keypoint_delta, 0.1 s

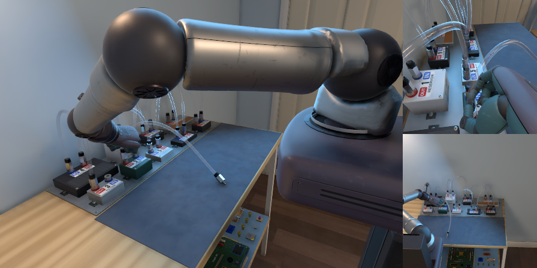R -266 353 704, -36 81 47, 80 1 60, 1, tips 18 34 107, 19 57 109, 7 44 74, -10 40 66, -21 39 59. Base. Camera 451, -1 40 91, 100 3 0

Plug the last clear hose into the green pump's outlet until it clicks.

R499510500505499502498499496t501514491i503486490m500500498r500500498l501500498
